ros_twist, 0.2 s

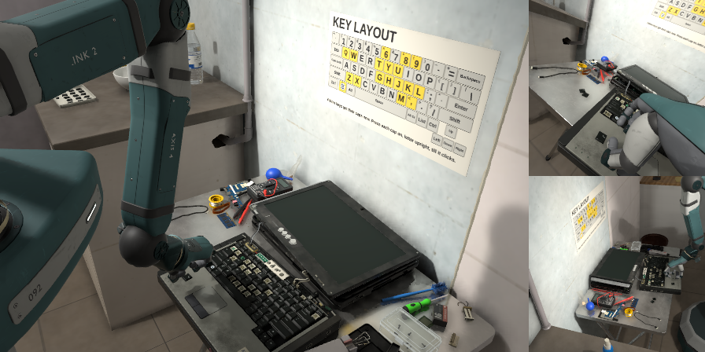R 197 360 55, -19 24 -95, 73 69 3, 14, tips 17 27 106, 17 68 107, 6 43 74. Base. Camera 387 -313 695, -4 86 -51, 100 5 0

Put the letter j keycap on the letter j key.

twist: {linear: {x: -0.016, y: 0.020, z: -0.035}, angular: {x: 0.00, y: 0.00, z: 0.09}}
gripper: {position: 0.014}
thumb: {thumb_x: 0.000, thumb_y: 0.000, thumb_z: 0.000}
index: {index_x: 0.000, index_y: 0.000, index_z: 0.000}
middle: {middle_x: 0.000, middle_y: 0.000, middle_z: 0.000}
cmd_vel: {linear: {x: 0.000, y: 0.000}, angular: {z: 0.00}}
